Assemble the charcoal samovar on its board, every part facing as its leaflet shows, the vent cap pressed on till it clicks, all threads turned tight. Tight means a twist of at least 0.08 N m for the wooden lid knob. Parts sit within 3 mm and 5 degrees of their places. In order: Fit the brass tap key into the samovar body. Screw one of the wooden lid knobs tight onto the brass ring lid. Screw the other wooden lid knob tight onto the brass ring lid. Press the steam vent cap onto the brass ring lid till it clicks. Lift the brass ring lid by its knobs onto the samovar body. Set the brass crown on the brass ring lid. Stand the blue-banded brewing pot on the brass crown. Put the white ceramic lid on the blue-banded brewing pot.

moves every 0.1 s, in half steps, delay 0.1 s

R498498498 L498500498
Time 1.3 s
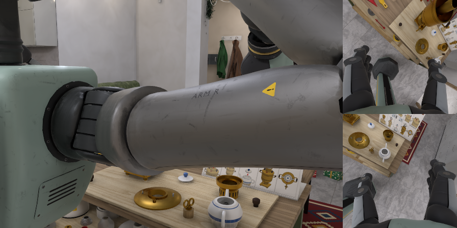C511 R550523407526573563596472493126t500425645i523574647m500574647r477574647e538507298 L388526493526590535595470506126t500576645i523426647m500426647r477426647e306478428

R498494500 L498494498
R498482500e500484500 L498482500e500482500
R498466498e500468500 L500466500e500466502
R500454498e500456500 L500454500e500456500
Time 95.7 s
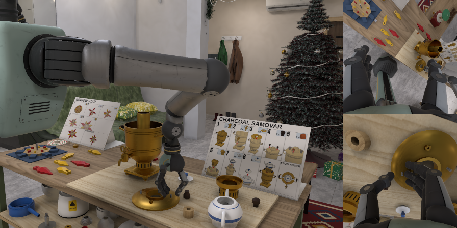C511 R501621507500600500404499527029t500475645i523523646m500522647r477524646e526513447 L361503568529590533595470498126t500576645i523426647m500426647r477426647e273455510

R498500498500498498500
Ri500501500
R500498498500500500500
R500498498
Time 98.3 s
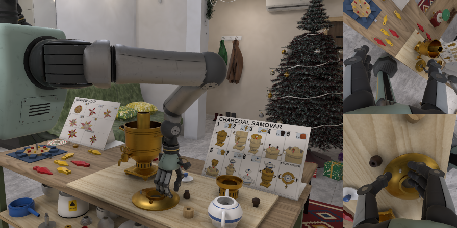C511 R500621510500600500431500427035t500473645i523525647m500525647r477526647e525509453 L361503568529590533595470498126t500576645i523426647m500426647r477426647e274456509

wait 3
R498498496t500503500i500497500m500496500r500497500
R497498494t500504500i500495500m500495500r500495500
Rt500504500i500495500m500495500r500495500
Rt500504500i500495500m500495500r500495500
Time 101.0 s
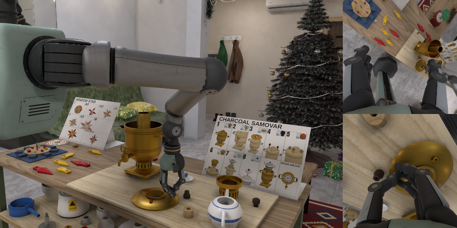C511 R502621509500600500401500488000t500494644i523500645m500508647r477501645e525513450 L360503567529590533595470498126t500576645i523426647m500426647r477426647e274456510

R502500496500530498500
R504496496502512498500m500494498
R502496496502514500500t500505497i500498499m500492497r500498499
R502496498500522500500t500516492i500492497m500486495r500492497
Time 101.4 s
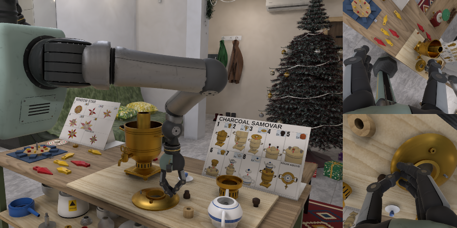C511 R502621509500600500400500506000t500493644i523502646m500508648r477502646e525513449 L360503568529590533595470498126t500576645i523426647m500426647r477426647e274456510

R500498498500528500500t500518490i500491496m500484494r500491496
R498498496500526500500t500511494i500496498m500488495r500496498
R498500496500516500500t500502498i500503501m500492496r500503501
Rt500496501i500508503m500496498r500507503
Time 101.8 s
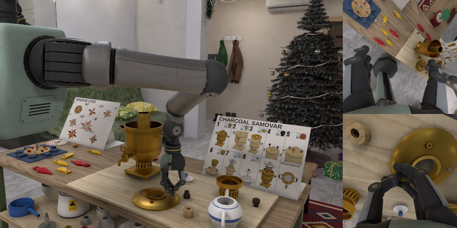C511 R502621509500600500403500524000t500497642i523495643m500508648r477495643e526514449 L361503568529590533595470498126t500576645i523426647m500426647r477426647e274456510

Rt500496501i500506503m500495498
Rr500504502
hold
Rt500504498i500498499m500493497r500499499
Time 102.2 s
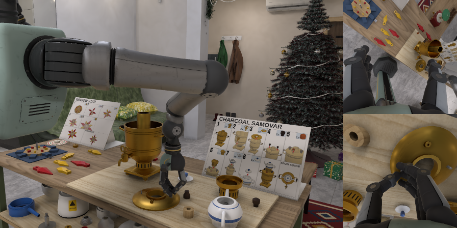C511 R502621509500600500404500527000t500492643i523502646m500508648r477502645e526514449 L361503568529590533595470498126t500576645i523426647m500426647r477426647e274456510

Rt500515492i500493496m500487494r500493496
Rt500512494i500494497m500489495r500494497
Rt500504498i500499500m500492497r500499500
R500498498t500496502i500506503m500497499r500505503
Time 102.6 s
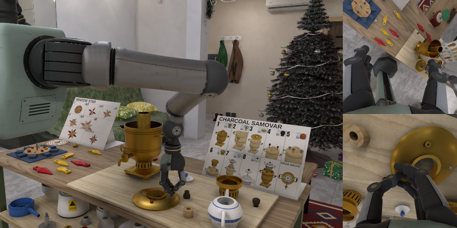C511 R502621509500600500404500527000t500496641i523497643m500508648r477497643e526514449 L361503568529590533595470498126t500576645i523426647m500426647r477426647e274456510

Ri500505503m500495499
Rt500497501i500504502m500496499r500504502
Rt500494501i500507501m500502499r500508501
Rt500485501i500517501m500512499r500517501
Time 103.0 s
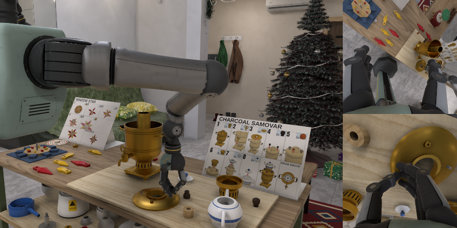C511 R502621509500600500404500527000t500492643i523502646m500507648r477502646e526514448 L361503568529590533595470498126t500576645i523426647m500426647r477426647e274456510

Rt500480501i500522500m500514499r500520500
Rt500483501i500517500m500517500r500518500
Ri500511500r500511500
hold
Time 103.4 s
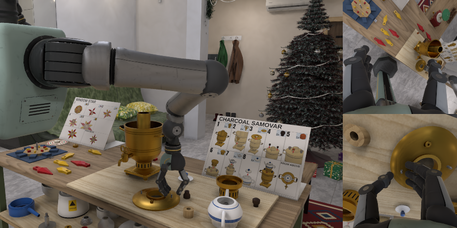C511 R502621509500600500404500527033t500473645i523523646m500524647r477523646e526514448 L361503568529590533595470498126t500576645i523426647m500426647r477426647e274456510

Rt500498500
hold
Rt500501500
Rm500499499
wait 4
R496498502
R494498505500498500500
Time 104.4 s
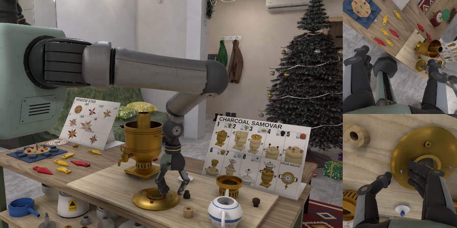C511 R502621509500600500404500527035t500472645i523525646m500525646r477525646e526514449 L361503568529590533595470498126t500576645i523426647m500426647r477426647e274456510

R494500503500486500500
R498500500500468500500
R500498498500444500500e499486508
R500498498500426500500
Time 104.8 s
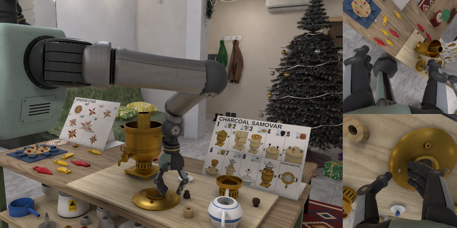C511 R501621510500600500401500515035t500472645i523525646m500525646r477525646e525514450 L361503568529590533595470498126t500576645i523426647m500426647r477426647e274456510

R500498498500420500500
R500500498500416500500
R500500500500418500500
R500500498498422500500e497486514
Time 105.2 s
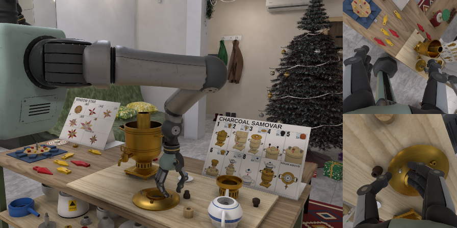C511 R501621510500600500409500457035t500472645i523525646m500525646r477525646e525511451 L361503568529590533595470498126t500576645i523426647m500426647r477426647e274456510

R498498498498452500500
R498498498500482500500
hold
hold
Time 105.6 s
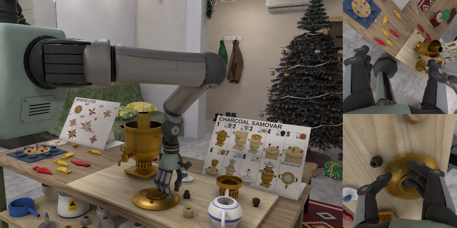C511 R501621510500600500431500427035t500472645i523525646m500525646r477525646e525509453 L361503568529590533595470498126t500576645i523426647m500426647r477426647e274456510

hold
hold
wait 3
R498498496t500503500i500497500m500497500r500497500
R497498494t500504500i500495500m500496500r500496500
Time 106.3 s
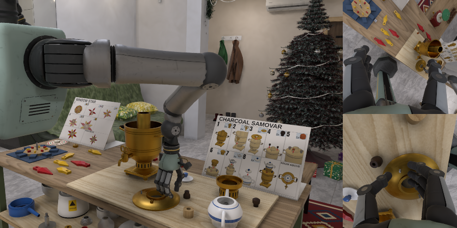C511 R501621510500600500431500427034t500473645i523525646m500525646r477525646e525509452 L361503568529590533595470498126t500576645i523426647m500426647r477426647e274456510

R496498496t500504500m500496500r500496500
Rt500504500i500495500m500496500r500496500
R500500500t500504500i500495500m500496500r500496500
Rt500504500i500495500m500496500r500496500
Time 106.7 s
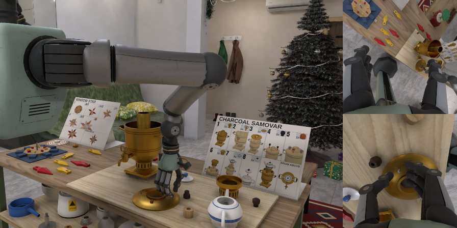C511 R501621509500600500431500427025t500478645i523519647m500520646r477520646e525509452 L361503568529590533595470498126t500576645i523426647m500426647r477426647e274456510

R500498500t500504500i500495500m500496500r500496500
R502498500t500504500i500495500m500496500r500496500
Rt500504500i500495500m500496500r500496500
R500500500t500504500i500495500m500496500r500496500
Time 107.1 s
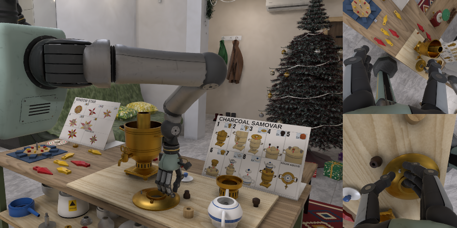C511 R501621510500600500431500427017t500481645i523514647m500516646r477516646e525509452 L361503568529590533595470498126t500576645i523426647m500426647r477426647e274456510

R500502500t500504500i500495500m500496500r500496500
Rt500504500i500495500m500496500r500496500
R502500498t500504500i500495500m500496500r500496500
R502500500500504500500t500504500i500495500m500496500r500496500
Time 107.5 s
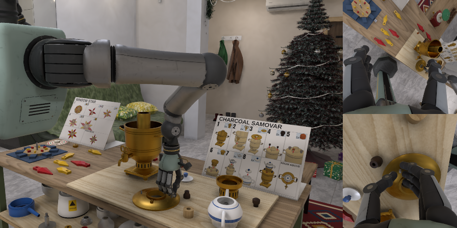C511 R501622510500600500431500427007t500486644i523508647m500511646r477511646e525510453 L361503568529590533595470498126t500576645i523426647m500426647r477426647e274456510

R502502498500516500500t500504500m500496500r500496500
R500502498500530500500t500504500m500495500r500496500
R500500498502540500500t500504500m500501500r500496500
R502500498502546500500t500504500m500501500r500496500
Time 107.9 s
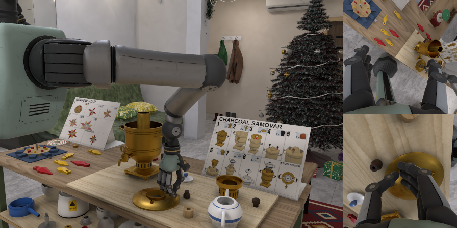C511 R501622510500600500421500439000t500490645i523504647m500508647r477507646e525510452 L360503568529590533595470498126t500576645i523426647m500426647r477426647e274456510

R502500496500548500500t500500501m500499500r500501500
R502498496500548500500t500503498i500497499m500496499r500499499e500502500
R502500496500548498500t500503498
R500500496502548498500t500504498i500496499m500495499r500497499
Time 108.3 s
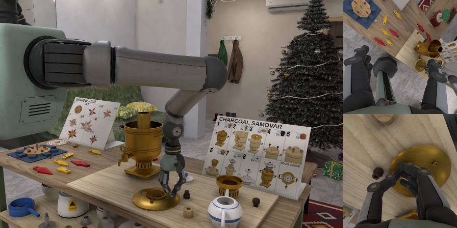C511 R502622510500600500403500475000t500493644i523502646m500509647r477505646e525512451 L361503568529590533595470498126t500576645i523426647m500426647r477426647e274456510

R500500496502548500500
R502500496500546500500
R502496496500528500500t500501500i500501500m500496499r500501501
R502492498500512500500i500502500
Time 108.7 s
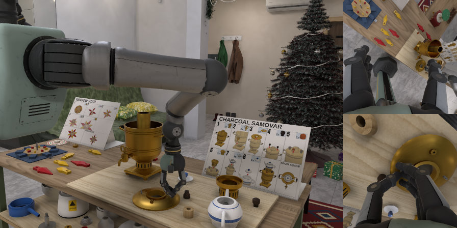C511 R502622509500600500400500506000t500493644i523500646m500508647r477503645e525514449 L360503568529590533595470498126t500576645i523426647m500426647r477426647e274456510

R500494498500512500500
R500496498500520498500t500505498i500498499m500494497r500498499
R500498496500526498500t500503499i500498500m500495498r500499499
R500500496500526500500t500501500i500501501m500496499r500500499
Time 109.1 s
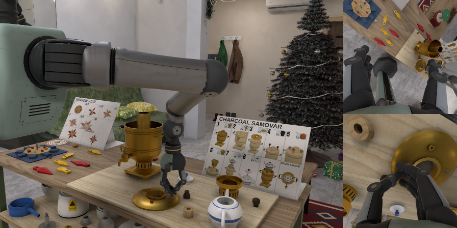C511 R503621509500600500402500520000t500494644i523500645m500508647r477503645e526514449 L361503568529590533595470498126t500576645i523426647m500426647r477426647e274456510

R498500498502516500500i500502501r500501501
Rr500501501
R498500498500500500500
Rr500499500
Rt500502499
hold
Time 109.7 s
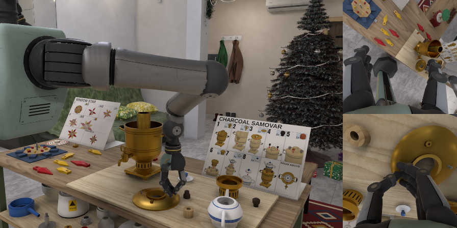C511 R502621509500600500404500527000t500493645i523502646m500507647r477504646e526515448 L361503568529590533595470498126t500576645i523426647m500426647r477426647e274456510

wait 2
Rt500500499i500502500m500499499r500502500
Rt500492501i500511501m500507500r500510501
Rt500483501i500516501m500514500r500517501
Rt500481500i500520500m500512499r500517500
Rt500486500i500516500m500513500r500515500
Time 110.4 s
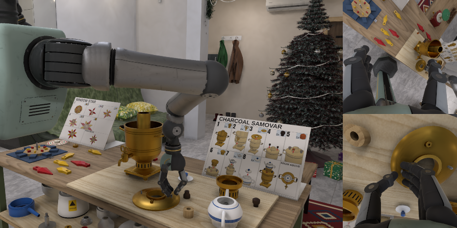C511 R502621509500600500404500527014t500484645i523513647m500515647r477514647e526515448 L361503568529590533595470498126t500576645i523426647m500426647r477426647e274456510

Ri500510500r500509500
Rm500506500
R500498498
hold
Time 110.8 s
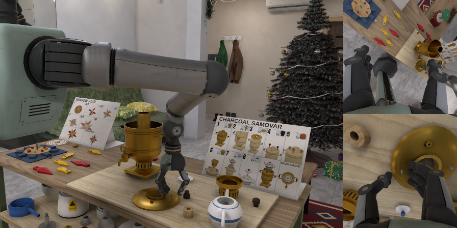C511 R502621509500600500404500527035t500473645i523526647m500525646r477526647e526515448 L361503568529590533595470498126t500576645i523426647m500426647r477426647e274456509

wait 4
R498498500
R494498503
R490498505500498500500
R492500503500486500500
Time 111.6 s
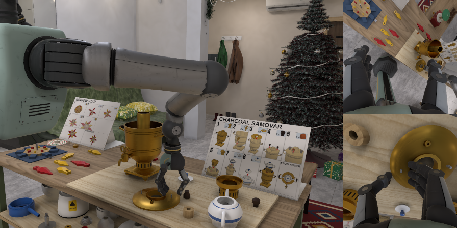C511 R501621510500600500404500526035t500473645i523526647m500526646r477526647e525515449 L361503568529590533595470498126t500576645i523426647m500426647r477426647e274456509

R498500500500468500500e499488508
R500498498500444500500
R500498498500426502500
R500500498498418502500
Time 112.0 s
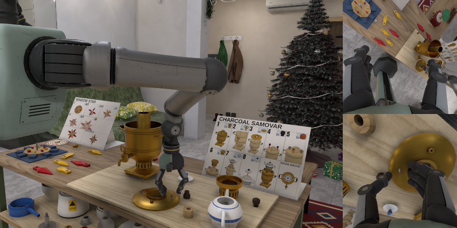C511 R501621510500600500401500488035t500473645i523526647m500526646r477526647e525512450 L361503568529590533595470498126t500576645i523426647m500426647r477426647e274456509

R500500498498416500500
R500498500500416500500
R500498498500424500500e500482506
R498500498500452500500
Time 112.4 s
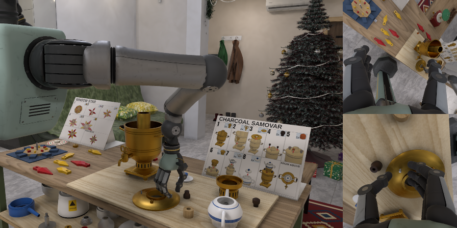C511 R501621510500600500426500433035t500473645i523526647m500526646r477526647e525510452 L361503568529590533595470498126t500576645i523426647m500426647r477426647e274456509

hold
R500498498500498500500
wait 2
R500498498500500500500
hold
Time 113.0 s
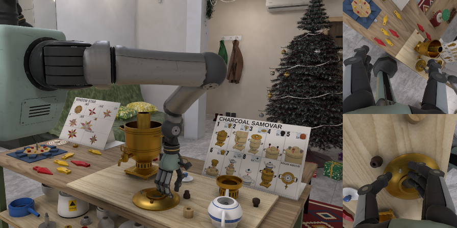C511 R501621510500600500431500427035t500473645i523526647m500526646r477526647e525509452 L361503568529590533595470498126t500576645i523426647m500426647r477426647e274456509

hold
Rt500497501i500504501m500503501r500504501
Rt500486504i500517503m500514504r500517503
Rt500472505i500550498m500531504r500549498
Rt500460501i500563488m500541500r500563488
Rt500464497i500551484m500535496r500552484
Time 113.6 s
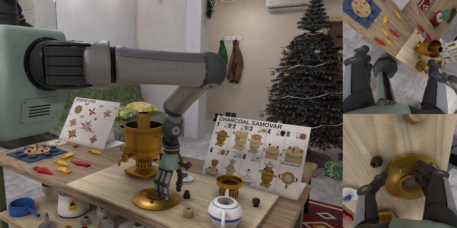C511 R501621510500600500431500427072t500456650i523557650m500546651r477556650e525509452 L361503568529590533595470498126t500576645i523426647m500426647r477426647e274456509

Rr500533483
Rt500485495i500513491
Rt500492497i500510493r500508493
Rt500496498
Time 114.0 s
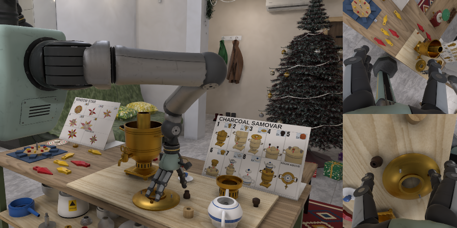C511 R501621510500600500431500427126t500427646i523597634m500574647r477600632e525509452 L361503568529590533595470498126t500576645i523426647m500426647r477426647e274456509

R500496498500498500500t500502499m500497500
R502490498500494500500t500506500i500502498m500493500
R506478500500488500500t500509500i500501499m500490500
R510468503500482502500t500510500m500490500
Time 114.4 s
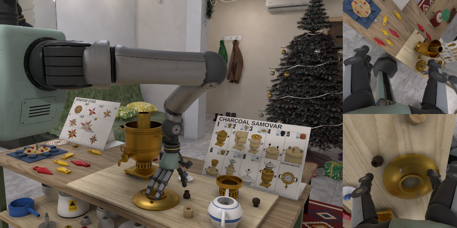C511 R502620510500600500434500425122t500429645i523602630m500569647r477602629e525509452 L361503568529590533595470498126t500576645i523426647m500426647r477426647e274456509

R514464503502476504500t500510500m500490500
R516466503503468506500t500508500m500490500
R516474501503462508500t500506500m500489500
R518486503505458512500t500506499m500489499
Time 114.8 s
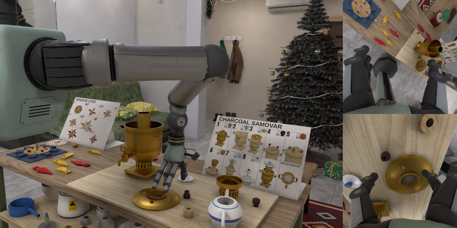C511 R505613511497600502451500413098t500440646i523602629m500556647r477602629e526504449 L360503568529590533595470498126t500576645i523426647m500426647r477426647e274456509

R518496503505456516500t500506499m500489499
R518500503505456516500t500507500m500489500
R518500505504454518500t500508500m500489501e497494510
R517500507503454518500t500509500m500489501
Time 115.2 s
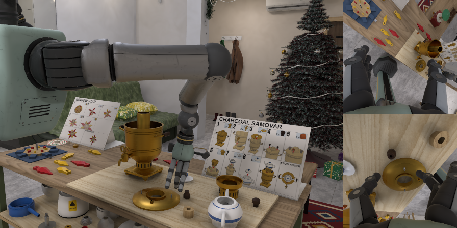C511 R509612512483598502487499401076t500447645i523602629m500541647r477602629e526503447 L361503567529590533595470498126t500576645i523426647m500426647r477426647e274456509

R517500507501454518500t500509500m500488500
R516502505499456518500t500509500m500488500
R518500505497456518500t500509500m500494500
R517500507497454516500t500509500m500495500e479512562
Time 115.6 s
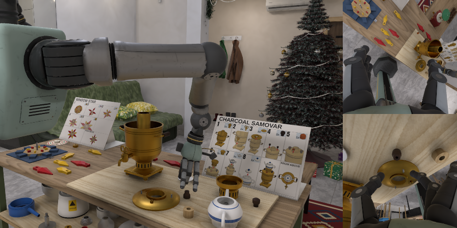C511 R513612514470595493521499402053t500457645i523602629m500528647r477602629e524503456 L361503568529590533595470498126t500576645i523426647m500426647r477426647e274456509

R515500507497456516500t500510500m500496500e470516566
R512500505495462514500t500511500
R510498505495470510500t500512500
R508498503498480506500t500507499i500499501m500489497r500499502
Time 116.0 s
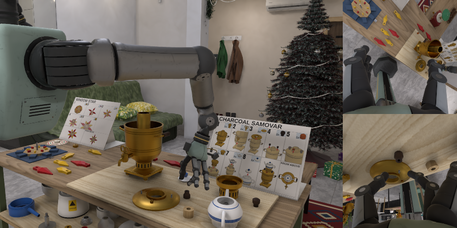C511 R515613515465592481546500411040t500467645i523602629m500525647r477602629e519505467 L361503568529590533595470498126t500576645i523426647m500426647r477426647e274456509

R504498500500490504500t500501500i500501500m500500499r500501500
R500498498500496502500t500502500m500502500
Rt500502500
hold
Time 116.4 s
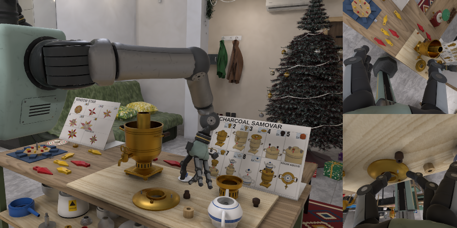C511 R516613516464591478552500415034t500471645i523603629m500523646r477603629e516505473 L360503568529590533595470498126t500576645i523426647m500426647r477426647e274456509

hold
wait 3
R500504498
R500510498
R500518500
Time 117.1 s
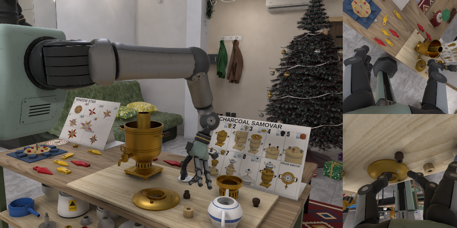C511 R516614516464591478552500415034t500473645i523602630m500524646r477602630e516506473 L360503568529590533595470498126t500576645i523426647m500426647r477426647e274456509

R500524500
R500530500
R502530498
R500528498e491532511
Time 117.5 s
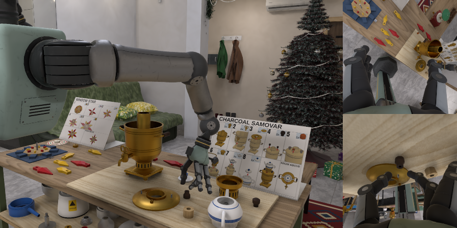C511 R516618516464591478552500415034t500473645i523602630m500524646r477602630e515509475 L361503568529590533595470498126t500576645i523426647m500426647r477426647e274456509

R500520498e493528509
R500514498e493520507
R500506498
R498502498
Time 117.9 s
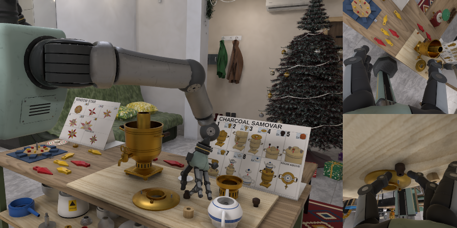C511 R516624516464591478552500415034t500473645i523602630m500524646r477602630e513514476 L361503568529590533595470498126t500576645i523426647m500426647r477426647e274456509

hold
Rt500504500i500501499m500497500r500501499
R500498498t500505500m500495500
Rt500505500
